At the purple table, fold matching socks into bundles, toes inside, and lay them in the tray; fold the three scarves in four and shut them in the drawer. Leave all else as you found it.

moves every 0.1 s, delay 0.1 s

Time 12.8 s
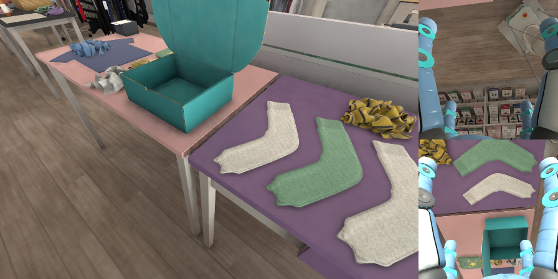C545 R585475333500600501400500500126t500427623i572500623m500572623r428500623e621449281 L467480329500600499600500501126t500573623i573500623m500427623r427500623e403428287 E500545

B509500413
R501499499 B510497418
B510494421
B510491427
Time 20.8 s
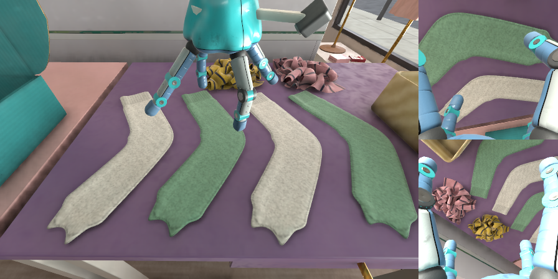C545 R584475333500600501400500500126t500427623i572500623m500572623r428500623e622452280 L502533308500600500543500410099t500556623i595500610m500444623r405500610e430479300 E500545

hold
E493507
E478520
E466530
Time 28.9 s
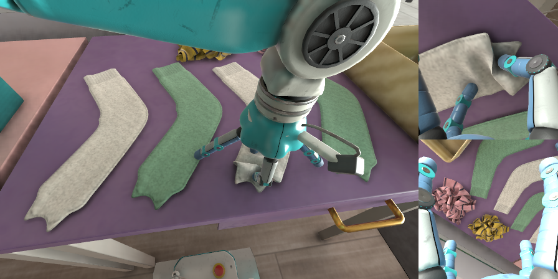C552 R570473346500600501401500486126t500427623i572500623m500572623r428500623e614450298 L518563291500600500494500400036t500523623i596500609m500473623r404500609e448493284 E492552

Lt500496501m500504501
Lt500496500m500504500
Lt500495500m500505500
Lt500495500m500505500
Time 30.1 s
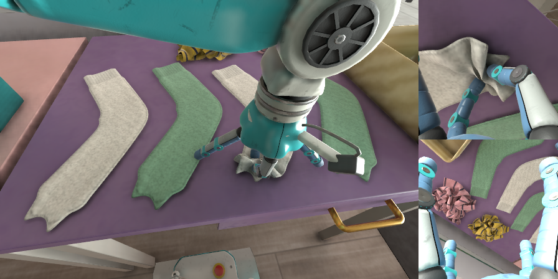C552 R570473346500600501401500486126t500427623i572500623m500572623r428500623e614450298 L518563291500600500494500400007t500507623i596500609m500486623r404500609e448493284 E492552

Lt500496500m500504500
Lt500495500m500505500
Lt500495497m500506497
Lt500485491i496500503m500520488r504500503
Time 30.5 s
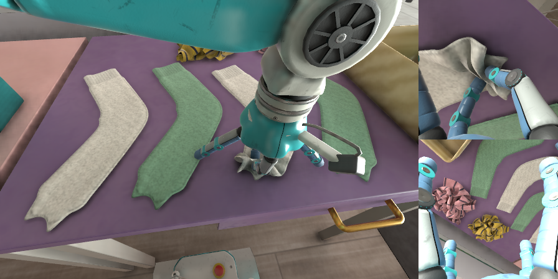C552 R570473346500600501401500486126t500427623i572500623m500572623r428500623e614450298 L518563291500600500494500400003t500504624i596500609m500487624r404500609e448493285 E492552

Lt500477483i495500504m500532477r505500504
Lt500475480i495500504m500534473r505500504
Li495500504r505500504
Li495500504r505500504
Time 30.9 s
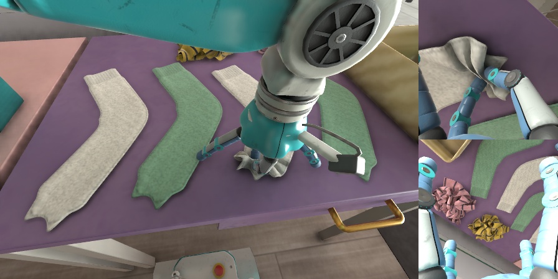C552 R570473346500600501401500486126t500427623i572500623m500572623r428500623e614450298 L518563291500600500494500400001t500503623i592500612m500489623r408500612e448493285 E492552

Li494500504r506500504
Li494500504r506500504
Li494500504r506500504
Li494500503r506500503
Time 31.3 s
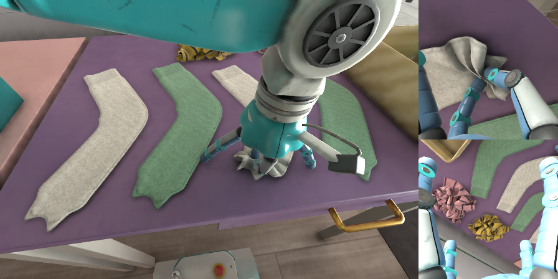C552 R570473346500600501401500486126t500427623i572500623m500572623r428500623e614450298 L518563291500600500494500400001t500503623i586500616m500489623r414500616e448493285 E492552

Li494500503r506500503
Li495500503r505500503
Li495500502r505500502
Li496500502r504500502
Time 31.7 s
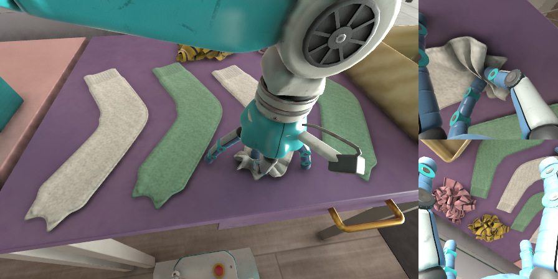C552 R570473346500600501401500486126t500427623i572500623m500572623r428500623e614450298 L518563291500600500494500400001t500503623i579500620m500489623r421500620e448493285 E492552

hold
hold
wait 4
L500496501e500495502
L500490501
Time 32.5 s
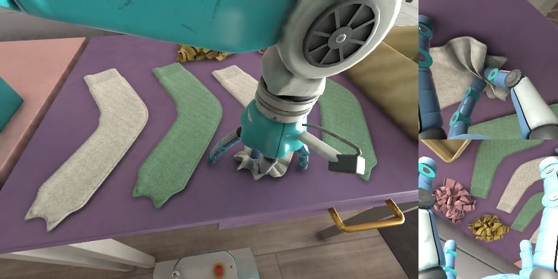C552 R570473346500600501401500486126t500427623i572500623m500572623r428500623e614450298 L518563291500600500494500400001t500503623i575500622m500489623r425500622e448493285 E492552

L500486502
L500485502
L500481506
L500476510
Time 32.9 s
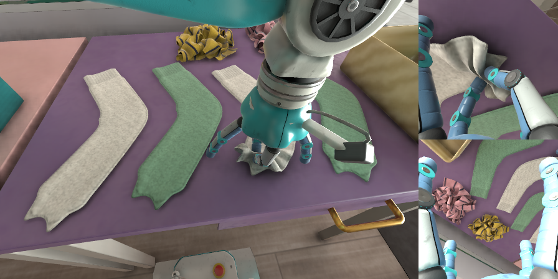C552 R570473346500600501401500486126t500427623i572500623m500572623r428500623e614450298 L518558292500600500494500400001t500503623i575500622m500489623r425500622e447490286 E492552

L499473513
L499471515
L499470516
L500470516
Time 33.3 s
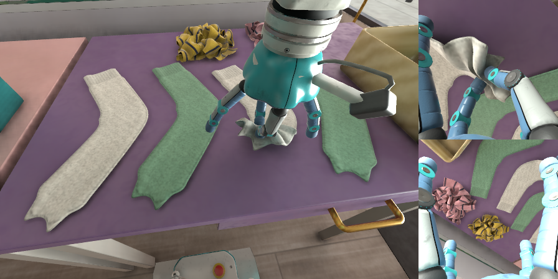C552 R570473346500600501401500486126t500427623i572500623m500572623r428500623e614450298 L518547298500600500494500400001t500503623i575500622m500489623r425500622e447484288 E492552

L499470516
L499471516
L499471515
L499470516e502479504
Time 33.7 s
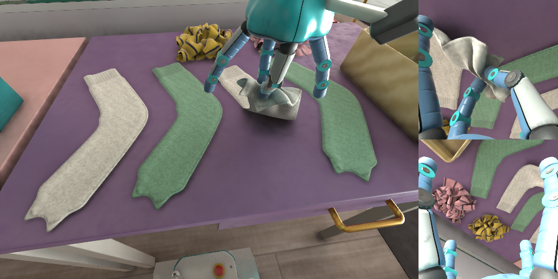C552 R570473346500600501401500486126t500427623i572500623m500572623r428500623e614450298 L517535305500600500494500400001t500503623i575500622m500489623r425500622e447477290 E492552

L499470516
L499470515
L499467512502499500500
L498464510504499500500
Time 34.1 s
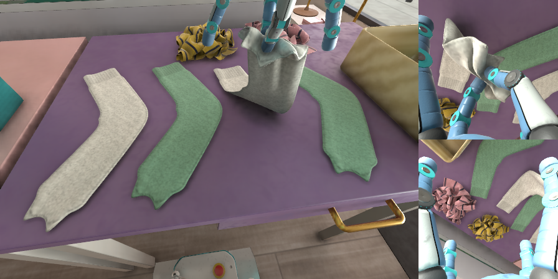C552 R570473346500600501401500486126t500427623i572500623m500572623r428500623e614450298 L517522313500600500494500400001t500503623i575500622m500489623r425500622e447468292 E492552

L497462509504500500500
L498462508504500500500
L498462508504500500500
L498462508504500499500
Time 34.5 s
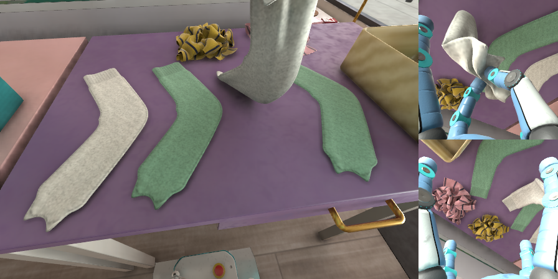C552 R570473346500600501401500486126t500427623i572500623m500572623r428500623e614450298 L516506318500600506495506400001t500503623i575500622m500489623r425500622e447459292 E492552

L497462508504500500500
L497462508505500500500
L498462508505500500500
L497463508504500500500e500476496
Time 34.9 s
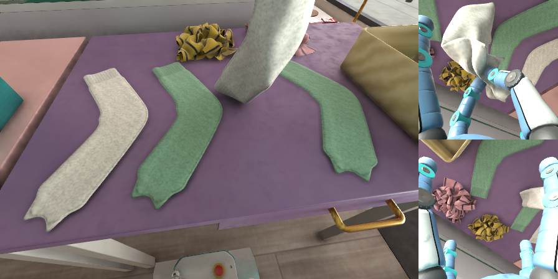C552 R570473346500600501401500486126t500427623i572500623m500572623r428500623e614450298 L515489322501599512495512401001t500503623i575500622m500489623r425500622e447449292 E492552

L491469508504500500500
L485477508504501500500
L477487507503501500500
L471495506502500500500
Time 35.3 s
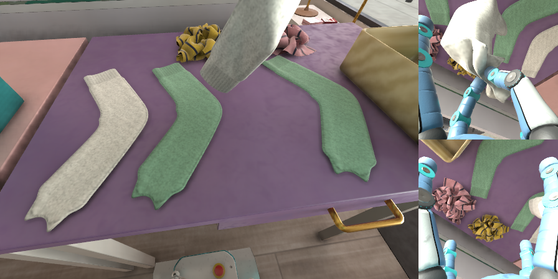C552 R570473346500600501401500486126t500427623i572500623m500572623r428500623e614450298 L511477326501598518494518402001t500503623i575500622m500489623r425500622e445441291 E492552

L468498506502500499500
L467497506503500499500
L468497505503500500500
L468497505503501501500
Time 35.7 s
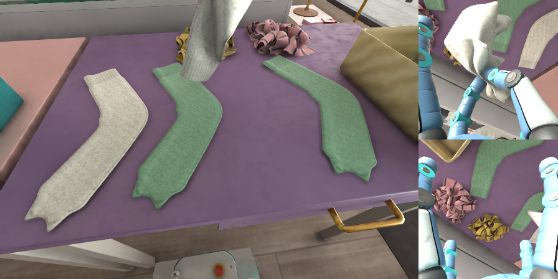C552 R570473346500600501401500486126t500427623i572500623m500572623r428500623e614450298 L497475329502598522494522403001t500503623i575500622m500489623r425500622e431443292 E492552

L468497506
L468498506502500500500
L468498506503500500500e470502495
L469497505503501500500e472500494
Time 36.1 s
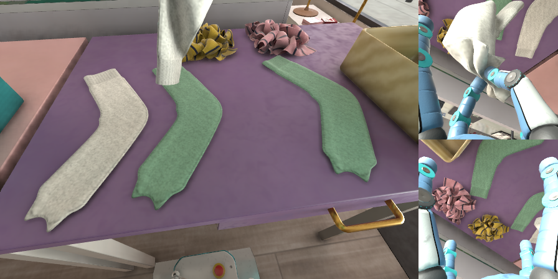C552 R570473346500600501401500486126t500427623i572500623m500572623r428500623e614450298 L483475332502597526493526404001t500503623i575500622m500489623r425500622e418444292 E492552

L469497505502501500500e473500493
L469497506502500500500
L468497506503500500500
L468497505503500500500
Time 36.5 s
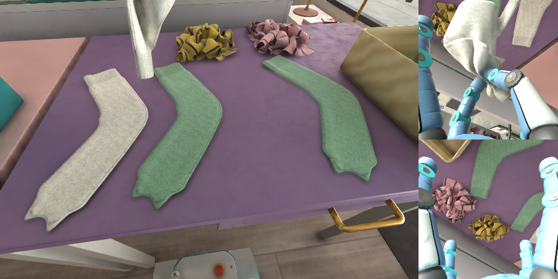C552 R570473346500600501401500486126t500427623i572500623m500572623r428500623e614450298 L469474336502596529493529405001t500503623i575500622m500489623r425500622e406444288 E492552

L468497506503500499500
L471497506
L482498503501500500500
hold
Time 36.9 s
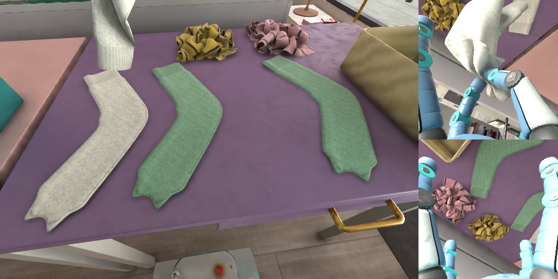C552 R570473346500600501401500486126t500427623i572500623m500572623r428500623e614450298 L455473339503594533493533406001t500503623i575500622m500489623r425500622e395446284 E492552

hold
hold
hold
hold
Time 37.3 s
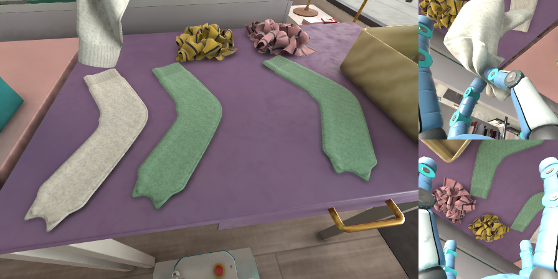C552 R570473346500600501401500486126t500427623i572500623m500572623r428500623e614450298 L454473339503594533493534406001t500503623i575500622m500489623r425500622e394446284 E492552

L500499499 E505493
E520470
E540439
E557414
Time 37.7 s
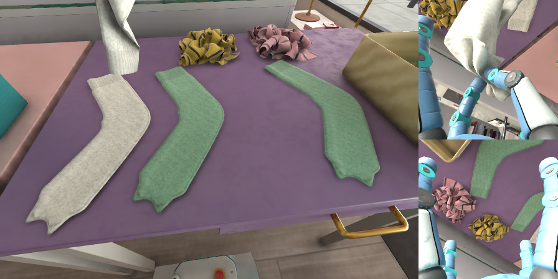C550 R572473344500600501401500489126t500427623i572500623m500572623r428500623e616451295 L456474339504594533490534406001t500503623i575500622m500489623r425500622e396447286 E493550

E561409
E550425
L500498498501501500500
hold
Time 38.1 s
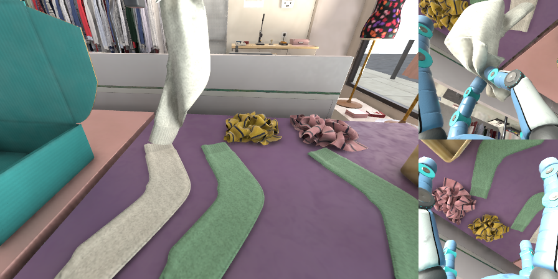C529 R597480318500600501401500513126t500427623i572500623m500572623r428500623e627458260 L483481342512594531468534411001t500503623i575500622m500489623r425500622e411454304 E507529

L500498499500500500500
hold
hold
hold
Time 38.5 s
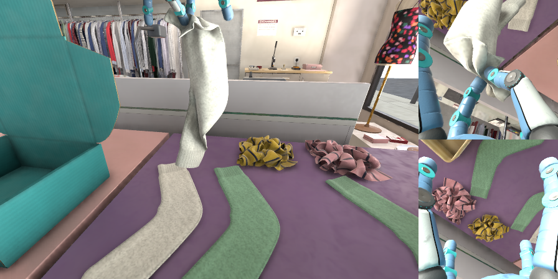C525 R601482313500600501402500517126t500427623i572500623m500572623r428500623e628459253 L488482342513594531464534413001t500503623i575500622m500489623r425500622e415455307 E510525

hold
hold
hold
hold
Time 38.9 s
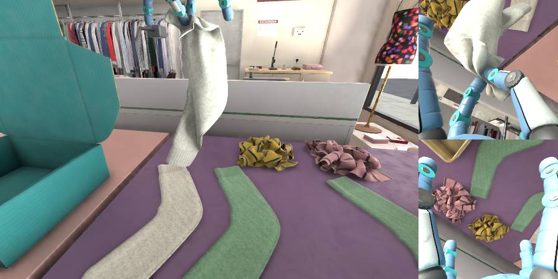C525 R601482313500600501402500517126t500427623i572500623m500572623r428500623e628459253 L488482342513594531464534413001t500503623i575500622m500489623r425500622e415455307 E510525

hold
hold
hold
L499499499
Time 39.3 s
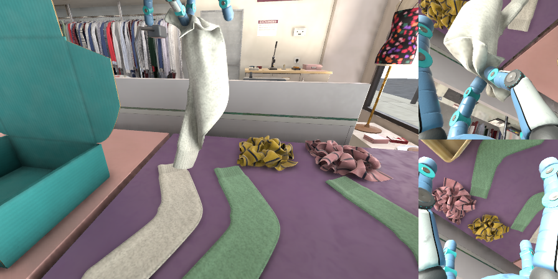C525 R601482312500600501402500517126t500427623i572500623m500572623r428500623e628459253 L488482342513594531464534413001t500503623i575500622m500489623r425500622e415455307 E510525

hold
hold
hold
hold
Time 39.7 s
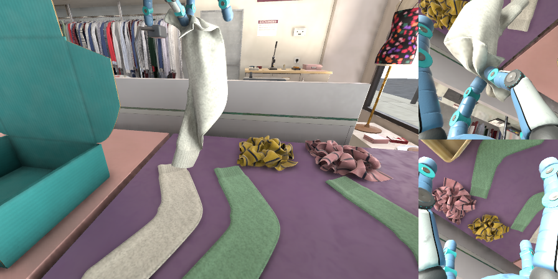C525 R601482313500600501402500517126t500427623i572500623m500572623r428500623e628459253 L488483342513594531464534413001t500503623i575500622m500489623r425500622e415455307 E510525

hold
hold
hold
hold
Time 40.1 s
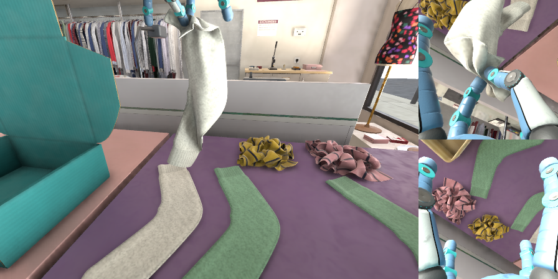C525 R601482313500600501402500517126t500427623i572500623m500572623r428500623e628459253 L488483342513594531464534413001t500503623i575500622m500489623r425500622e415455307 E510525

hold
hold
hold
hold
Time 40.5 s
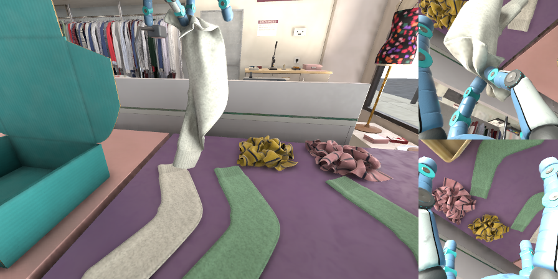C525 R601482313500600501402500517126t500427623i572500623m500572623r428500623e628459253 L488483342513594531464534413001t500503623i575500622m500489623r425500622e414455307 E510525

hold
hold
hold
hold
